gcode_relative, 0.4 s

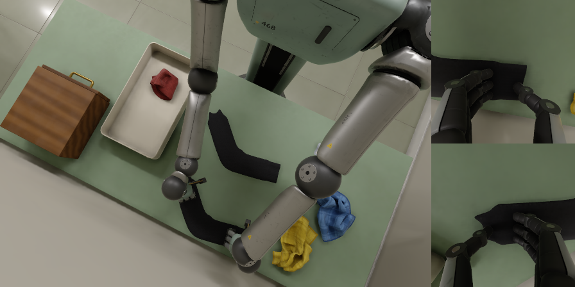R 599 -102 799, 1 1 -100, 69 72 1, 36, tips 0 -28 145, 23 26 147, 0 26 146, -23 26 146. L 683 188 799, 1 -1 -100, -19 98 -2, 36, tips 0 28 145, 23 -26 146, 0 -26 147, -23 -26 147. Base. Camera 508 -5 1783, -12 -6 -99, -46 89 0

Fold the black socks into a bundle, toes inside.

T1 G91 G1 X2.6 Y1.8 Z-0.5 A0.0 B0.0 C0.0 S26.7
T1 M100 (thumb) 0.0 4.2 -0.2
T1 M100 (index) 0.0 -5.6 -0.2
T1 M100 (middle) 0.0 -5.6 -0.5
T1 M100 (ring) 0.0 -5.0 -0.2
T2 G91 G1 X1.2 Y-2.9 Z-0.2 A0.0 B0.0 C0.0 S25.6
T2 M100 (thumb) 0.0 -5.1 -0.7
T2 M100 (index) 0.0 4.6 -0.5
T2 M100 (middle) 0.0 5.3 -0.1
T2 M100 (ring) 0.0 5.3 -0.1
